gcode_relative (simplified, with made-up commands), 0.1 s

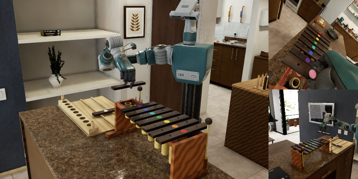R 466 -169 282, 0 1 -100, 47 88 1, 15, tips 15 26 124, 15 67 125, 6 45 62, -10 42 56, -22 42 51. Base. Camera 1519 431 663, -83 -45 -32, -48 88 1

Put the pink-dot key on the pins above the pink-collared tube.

G91 G1 X4.0 Y9.0 Z-9.9 A0.0 B0.0 C0.0 S0.4
